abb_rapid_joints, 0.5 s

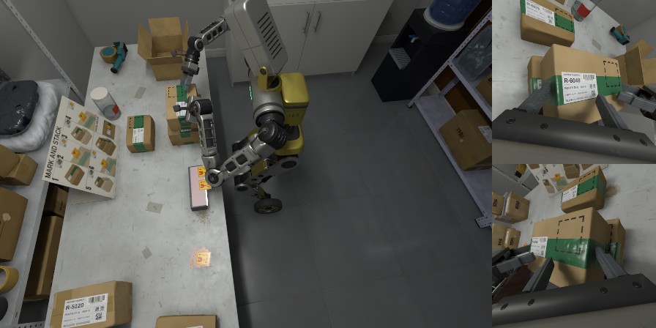R joints 106 78 -107 123 110 -42 21, 423 -188 205, 37 65 -67, 38 -76 -53, 79. L joints 49 15 -46 127 41 -96 69, 412 -30 207, 48 -51 -71, -22 -86 46, 86. Torso joints 339. Base. Camera 222 758 1138, -7 -47 -88, -100 8 3
T_ROB_R: MoveAbsJ [106.5,78.4,-107.4,123.4,109.8,-41.6,20.8], vmax, fine, tool0;
T_ROB_R: g_MoveTo 78.9;
T_ROB_L: MoveAbsJ [48.8,15.3,-46.4,126.5,40.6,-96.0,68.8], vmax, fine, tool0;
T_ROB_L: g_MoveTo 85.6;
Set_torso [338.7];
Set_base [0.0,0.0,0.0];

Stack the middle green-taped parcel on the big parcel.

T_ROB_R: MoveAbsJ [105.1,77.9,-107.5,123.6,111.4,-39.5,18.9], vmax, fine, tool0;
T_ROB_R: g_MoveTo 75.9;
T_ROB_L: MoveAbsJ [47.3,15.6,-46.6,126.3,40.4,-92.7,67.3], vmax, fine, tool0;
T_ROB_L: g_MoveTo 82.4;
